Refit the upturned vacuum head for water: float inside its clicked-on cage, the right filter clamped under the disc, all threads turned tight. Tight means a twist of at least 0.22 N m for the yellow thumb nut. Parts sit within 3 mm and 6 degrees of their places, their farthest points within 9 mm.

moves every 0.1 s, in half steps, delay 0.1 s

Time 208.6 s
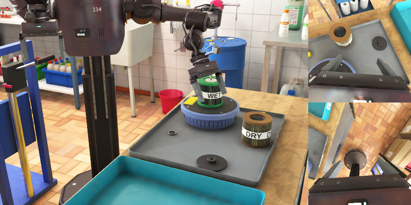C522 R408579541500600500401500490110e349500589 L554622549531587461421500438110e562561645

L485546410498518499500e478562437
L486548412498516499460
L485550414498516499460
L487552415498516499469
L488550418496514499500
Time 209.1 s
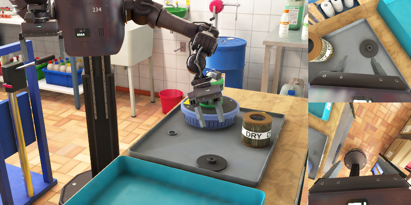C522 R408579541500600500401500490110e349500589 L551637524524587457413500452070e555579628

L490546425496512499500
L491540436498510499500
L495530455498506499500
L497518475496504499500
L499506491
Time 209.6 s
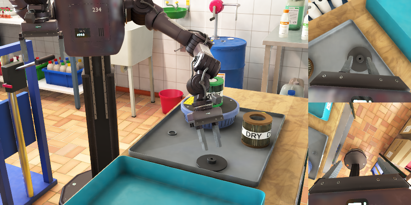C522 R408579541500600500401500490110e349500589 L549649507520587455409500460042e547586615

hold
hold
hold
L497510501
L496524499
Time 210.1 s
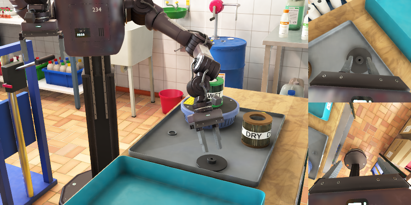C522 R408579541500600500401500490110e349500589 L549650506520586454408500460042e546586614

L496532500501500498500
L499530502
L499524502
L497516501
L497508501
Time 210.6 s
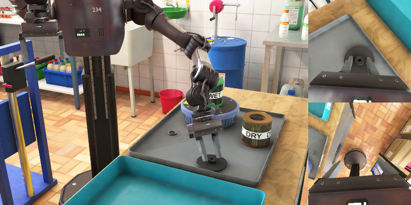C522 R408579541500600500401500490110e349500589 L549658506520587454408500460042e545588614

hold
hold
L499496504500500500482
hold
hold
hold
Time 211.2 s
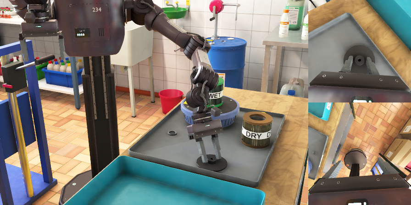C522 R408579541500600500401500490110e349500589 L549659506520587454408500460040e545589614

hold
hold
L497494501
L499474504
L499452508
L501432529
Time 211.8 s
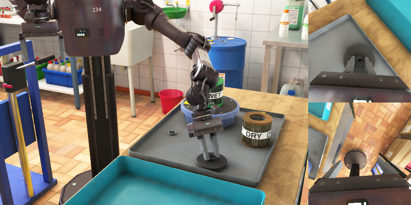C522 R408579541500600500401500490110e349500589 L549656506520587454408500460029e545588614

L504420553
L506420569
L507428578
L507434583
L507438585
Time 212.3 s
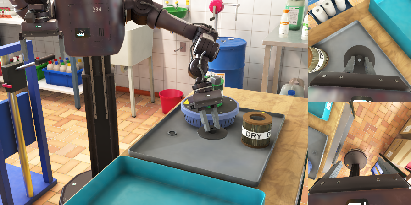C522 R408579541500600500401500490110e349500589 L551636523520586454408500460029e554580626

L506440587
L508440587
L509442590
L510444593500502500500
L508446592
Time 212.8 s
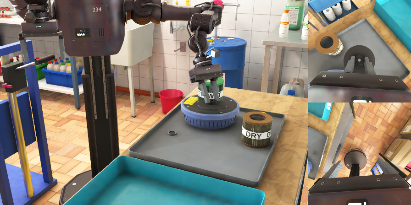C522 R408579541500600500401500490110e349500589 L553620546520586454408501460029e562559646

L506448593
L506450593e453388589
L507452594e443416593
L509456594
L510460597
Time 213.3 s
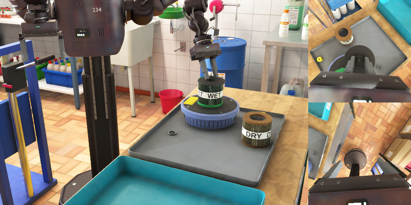C522 R408579541500600500401500490110e350500589 L555606571520586454408501461029e552524672

L510468593
L507478583e444508581
L505498558e474538559
L504514534e495540533
L503512514502502501500
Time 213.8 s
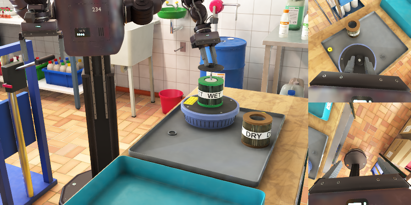C522 R408579541500600500401500490110e350500589 L558602592520586453408500461029e535521696

hold
hold
hold
hold
hold
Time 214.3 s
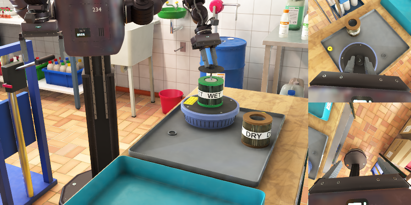C522 R408579541500600500401500490110e350500589 L558603593519587454408500462029e535524697

L499504502
L499510502
L497512501
L497514501
L497522503
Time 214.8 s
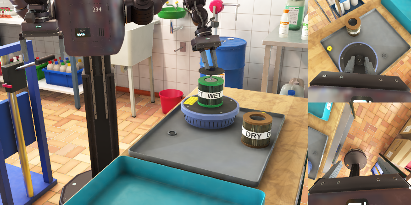C522 R408579541500600500401500490110e350500589 L558605593519587454408500462029e535524697

L497532503
L497536503
L499530502
L499516502
L497504503
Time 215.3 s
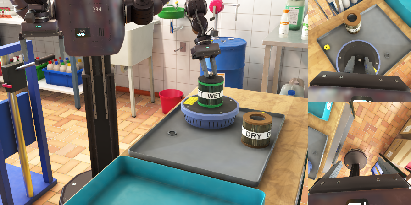C522 R408579541500600500401500490110e350500589 L558614593519587454408500462029e538525694

hold
hold
L499498502
hold
hold
hold
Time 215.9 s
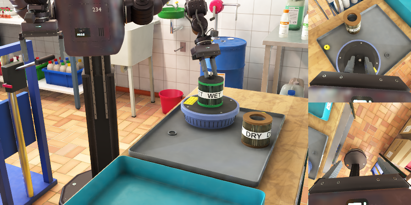C522 R408579541500600500401500490110e350500589 L558614593519587454408500462029e538525694

L497498501500500500513
hold
hold
hold
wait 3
L499482504500496500500
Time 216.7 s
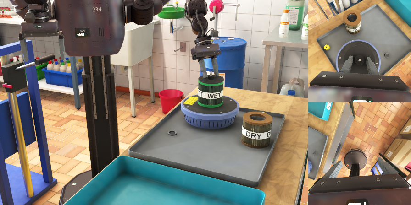C522 R408579541500600500401500490110e350500589 L558614593519587454408500462042e538525694

L500462504502490501500
L521454506506472502500
L551458508509450506500
L572486510511436509500
L578524510513430512500
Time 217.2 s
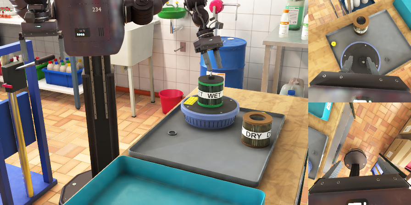C522 R407579541500600500401500490110e350500589 L564605594526589462418500442042e539523692

L575546511510426513500
L568550513509424515500
L561550514507424516500
L556552512505426515500
L552552510502426516500e531532435
